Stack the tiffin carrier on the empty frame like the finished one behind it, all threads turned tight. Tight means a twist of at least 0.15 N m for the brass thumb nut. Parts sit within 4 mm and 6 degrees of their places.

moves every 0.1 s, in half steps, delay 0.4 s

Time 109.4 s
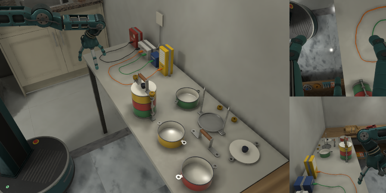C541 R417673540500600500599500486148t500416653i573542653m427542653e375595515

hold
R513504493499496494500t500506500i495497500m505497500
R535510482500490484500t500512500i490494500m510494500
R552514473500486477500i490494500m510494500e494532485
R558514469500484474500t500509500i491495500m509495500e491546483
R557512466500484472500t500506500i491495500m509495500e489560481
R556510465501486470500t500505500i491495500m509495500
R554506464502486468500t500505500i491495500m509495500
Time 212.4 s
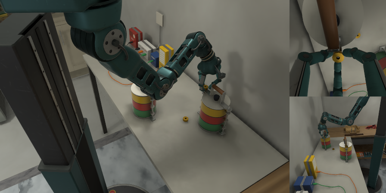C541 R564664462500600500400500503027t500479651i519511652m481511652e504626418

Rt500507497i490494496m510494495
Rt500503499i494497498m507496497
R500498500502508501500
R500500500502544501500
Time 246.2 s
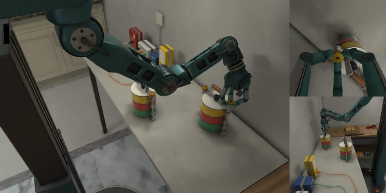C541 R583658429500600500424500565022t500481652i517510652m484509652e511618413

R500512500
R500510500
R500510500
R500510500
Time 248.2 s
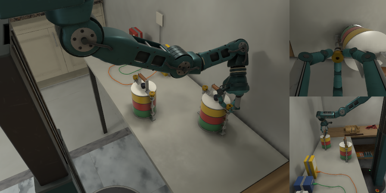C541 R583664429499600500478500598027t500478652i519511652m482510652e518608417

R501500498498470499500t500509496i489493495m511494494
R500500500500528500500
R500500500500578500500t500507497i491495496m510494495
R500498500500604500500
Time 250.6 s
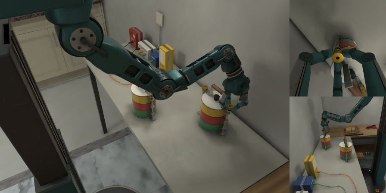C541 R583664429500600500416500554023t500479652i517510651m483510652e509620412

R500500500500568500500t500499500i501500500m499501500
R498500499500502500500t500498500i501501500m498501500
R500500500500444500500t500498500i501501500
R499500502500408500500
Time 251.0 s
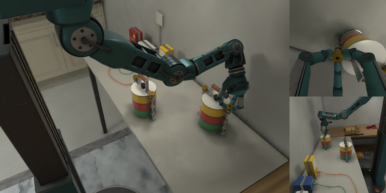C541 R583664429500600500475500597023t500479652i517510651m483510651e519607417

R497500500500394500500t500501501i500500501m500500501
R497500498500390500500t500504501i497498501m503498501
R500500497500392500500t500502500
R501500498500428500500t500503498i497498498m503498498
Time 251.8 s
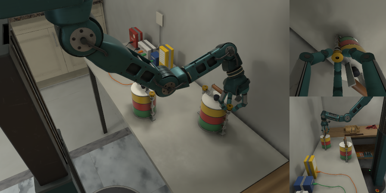C541 R583664429499600500415499552025t500479653i517510653m482510653e509620411

R500498500498612499500m505497498
R501498498497604500500t500501499i498499499m502499499
R501498498499590502500t500499500i500500501m499500500
R501498498500532500500i501500500
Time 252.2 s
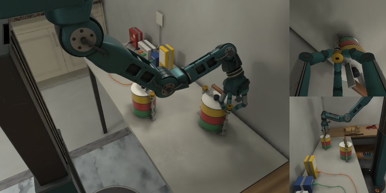C541 R583664429500600501431499572022t500480652i516509651m483510652e512617414

R500498497500462500500t500498500i501501500m499501500
R498500499500416500500
R498500499500396500500t500499500
R498500499500390500500t500503501i501500500m502499501
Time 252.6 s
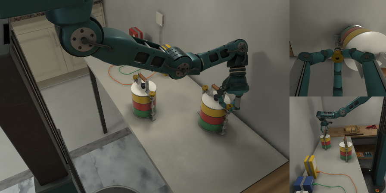C541 R583664429500600500499500600024t500479651i517510652m482510652e523600419

R498502499500388500500t500503501
R500502497501414498500t500503501
R500500497501464498500t500501500i498499500m502499499
R499500502500522500500t500503498i494496498m506496497
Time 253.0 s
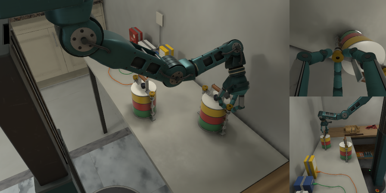C541 R583664429499600500453499589027t500477651i519511652m481511652e516612416

R499502502499574502500t500504498i492495497m508495496
R499500502500604500500t500502498i497498498m505497497
R500500500500612500500t500503498i497498498
R501500498499608502500t500502499i498499499m502499499
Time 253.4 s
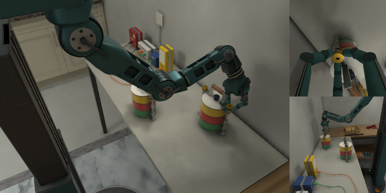C541 R583664428500600501412500548026t500480653i519511652m482510653e509621411

R501498498499598502500t500501500i500500501m500500501
R501498498498552499500t500499501i501501501m499501501
R500498497498480499500t500499500i501501500m498501500
R497500500500426500500t500497500i502501499m498501499
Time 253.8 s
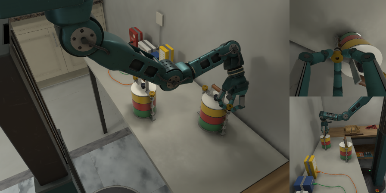C541 R583664429500600501460499592023t500479652i517510651m483510652e516611416

R497500500500400500500t500498500m498501500
R500500500500392500500t500504500i501501500m503498500
R500500497500388500500t500503500i497498500m504498499
R500500497500402500500t500506498i493496498m508495497
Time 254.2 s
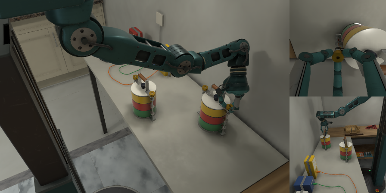C541 R583664429500600500493500600026t500479652i519511652m482510653e522603418

Rt500507496i489494495m510494494
R500502500500504500500t500506497i492495496m509495495
R500500500500560500500t500503499i496497498m506496497
R499500502500596500500
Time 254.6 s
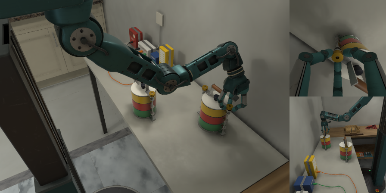C541 R583664429500600500420499560025t500479652i519511652m483510652e509620412

R500500500500610500500
R500500500500610500500t500503499i497498499m504497498
R502500501497602500500t500501500i499500500m501499500
R500500500497572500500t500499500i501500500m499500500
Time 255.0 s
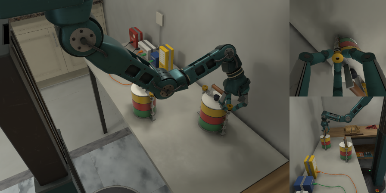C541 R583664429499600500423499564022t500480651i517510651m483510652e511618413

R500500500500502500500t500498500i501501500m499501500
R500500500502440501500m499501500
R498500499500406500500
R498498499500394500500t500499500i500500501m501500501
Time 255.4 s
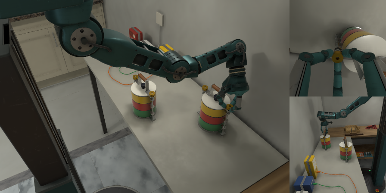C541 R583664429500600500491500600023t500480652i517510651m483510652e522603418

R498500499500394500500i498499501m502499500
R500500497501402498500m499500500
R500502497500438497500t500502500i499499499m502499499
R501500498498476499500t500505498i495497497m506496497
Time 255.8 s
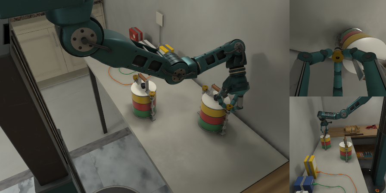C541 R583664429499600501464499593027t500477652i519511651m482510652e517610417

Rt500508497i491495495m511494495
Ri493496497
R500500500500506500500t500503499i495497498m507496497
R498500499502542501500
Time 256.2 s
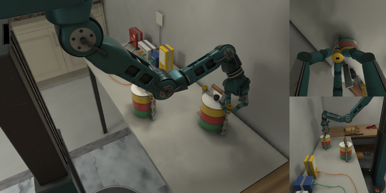C541 R583664428500600500414500551026t500478652i518510652m482511652e509621411

R499500502502584501500
R500500500500606500500
R500500500497610500500i496498498m506497498
R500500500497602500500t500501499i498499499m502499499
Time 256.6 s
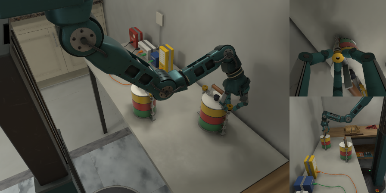C541 R583664429500600500416500554023t500480651i517510651m483510652e510619412

R500500500500586500500t500499500i501500500m499500500
R500500500500528500500t500499500m499501500
R500500500500460500500t500499500i501501500m499501500
R500500500500416500500t500499500
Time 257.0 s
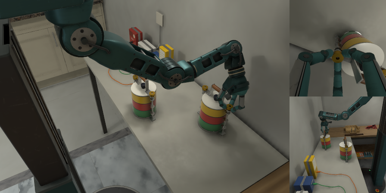C541 R583664429500600501467499594023t500479651i517510651m483510652e518609417

R498500499500398500500
R498500499500390500500t500503501i497499501m503499500
R498500499501388498500t500503501
R501500498501416498500t500499500i501500500m501500500
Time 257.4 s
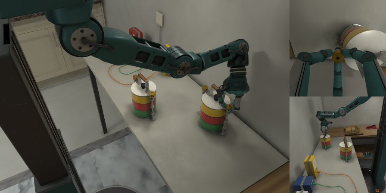C541 R583664429500600500488500599026t500478651i518510652m482510652e521604418

R501502498498466499500t500502498i497498498m504498498
R500502500500522500500t500504497i493496495m508495495
R497502500500574500500t500506498i491495496m510494495
R500500500500602500500t500504499i494496497m508496497
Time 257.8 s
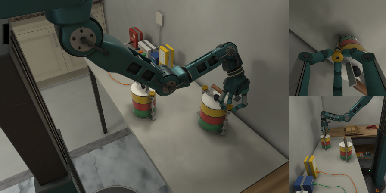C541 R583664429500600500421499562025t500478653i518510653m483510652e510619413

R500500500499612502500i495497498m506496497
R500498500499608502500t500502499i497499499m503498499
R500498500500598500500t500500499i500500499m500500499
R498500499500552500500t500499500i501500500m499500500
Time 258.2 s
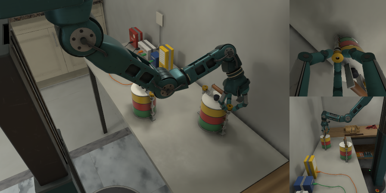C541 R583664429500600501434500575022t500479651i516509651m483510651e513615415

R498500499500480500500t500499500
R498500499500426500500
R498498499500402500500
R498498499500392500500t500501501i502501501m499501501
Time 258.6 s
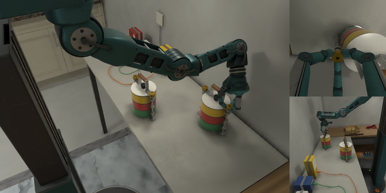C541 R583664429500600501495499600024t500479651i517510651m483510652e522602418

R500500500500388500500t500502501
R501502498500402497500t500499500i499500500m501499499
Rt500503498i494497497m506496497
R498500499500504500500t500507497i488493495m512493495
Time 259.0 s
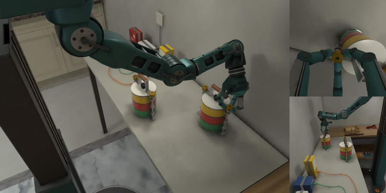C541 R583664429499600501459499591026t500478651i518510652m482510652e516611416

R499500502500560503500t500508497m512493495
R502500501500596500500
R500500500500610500500
R500500500499608502500t500504498i494497497m506496497
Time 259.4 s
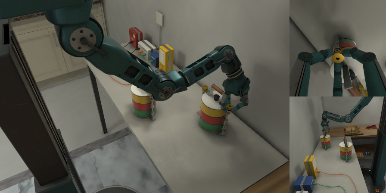C541 R583664429500600500413500549026t500478652i518511652m482510652e509621411

R501500498499600502500t500501500i499499500m502499500
R501500498497570500500t500499500i501500500m499500500
R498498499498504499500t500498500i501501500m499501500
R498500499500442500500
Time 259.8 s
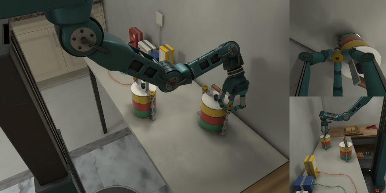C541 R583664429500600501454499589022t500480651i516509651m484509652e515612416

R498500499502406501500
R500500500500394500500t500500501i501501500m501499500
R498500499501390498500t500498501m501500500
R498500499500394500500t500502499i496498498m505497498
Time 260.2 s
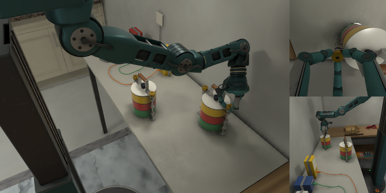C541 R583664429500600500496500600025t500478651i518510652m482510652e523602419

R501500498498434499500t500506498i491495497m509495496
R501500498498486499500t500508497i489494496m510494495
R500500500500544500500
R500500500502588501500
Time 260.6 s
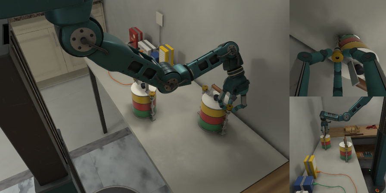C541 R583664429499600501423499564027t500477652i519511652m482510652e510619412

R502500501500608500500
R501500498498610499500t500504499i493496497m508496497
R501500498498604499500t500502500i497498499m503498499
R501500498500586500500t500499500i501500500m499500500
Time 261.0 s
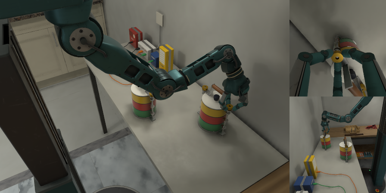C541 R583664429500600500420500559022t500479651i517510651m484509651e510619412

R501500498499524502500t500499500
R501500498500456500500t500499500i501501500m499501500
R498502499500414500500t500499500
R497500500500396500500t500498501i501500501
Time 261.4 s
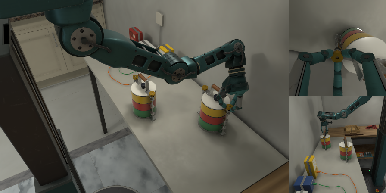C541 R583664429500600500485500599023t500479651i517510652m484509652e520605418

R497498500500394500500t500499500i499500500m501500500
R498500499500398500500t500503499i495497498m505497498
R501500498500426500500t500507498i490494496m509495496
R501500498501466498500t500508497i490494495m510494495
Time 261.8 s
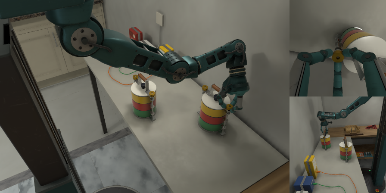C541 R583664429500600500460500592026t500478652i519511652m482510652e515612416

R501500498501492498500
hold
R500500500
R500500500500530500500
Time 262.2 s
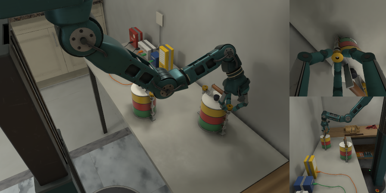C541 R583664429499600500414499551023t500479651i517510652m484510651e509620411

R500500500499572502500
R502500501499602502500
R502500501500610500500i492496497
R500500500500604500500t500503499i496498498m504498498
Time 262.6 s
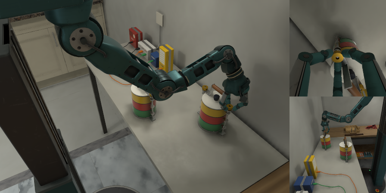C541 R583664429500600500414500550022t500479651i516510651m484509651e509621411

R500500500500592500500t500500499i499500500m499500500
R501500498499548502500t500499500i501500500
R501500498499480502500t500499500i501501500m499501500
R500500500500428500500
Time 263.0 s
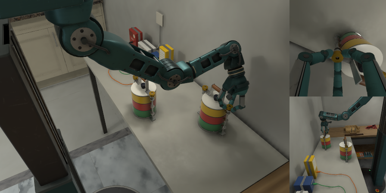C541 R583664429500600501461499592022t500479651i516509651m484509651e517611416

R497500500501402498500
R497500500501392498500t500501501i501501501m502499501
R498500499500390500500t500502501
R500500497498404499500t500499501m499500501
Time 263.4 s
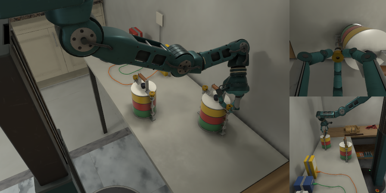C541 R583664429499600500492500600026t500478651i518511652m482510652e522602418

R501500498t500502499i496497498m503498498
R500502500500504500500t500505497i491495495m507496495
R500502500500558500500t500507497i489494495m510494495
R500500500500594500500t500504498i494496497m507496496
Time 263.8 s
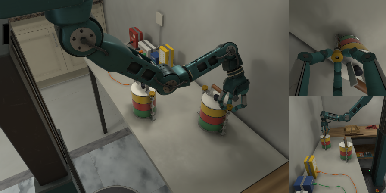C541 R583664429499600500425499567026t500478652i519511652m483510652e511618413

R500498500500610500500t500503499i495497498m506497497
R500498500499610502500t500502499i497498498m504498498
R500498500499600502500t500501500i499499500m501499500
R500498500498570499500t500499500i501500500m499500500
